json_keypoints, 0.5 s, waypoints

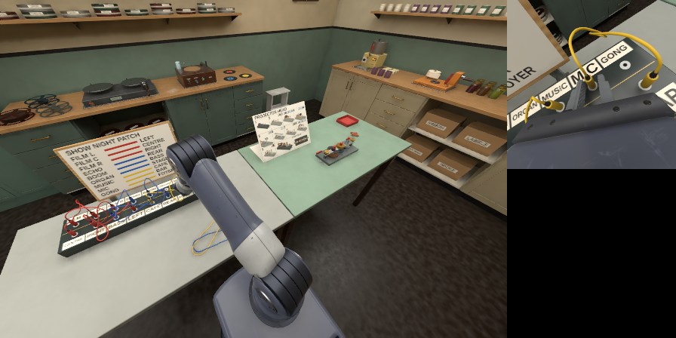R 717 63 72, 76 -28 -59, -34 -94 0, 26. Base. Head -31 45. Camera 11 112 762, 60 -37 -71, -52 -85 0
{"arm": {"points": [625.8, 95.7, 142.9, 724.6, 84.3, 71.9, 708.8, 41.0, 71.8]}, "base": [0.0, 0.0, 0.000], "head": [-0.549, 0.787]}

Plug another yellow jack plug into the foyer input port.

{"arm": {"points": [574.7, 115.5, 205.6, 673.7, 103.2, 135.0, 657.9, 59.9, 135.4]}, "base": [0.0, 0.1, 0.000]}
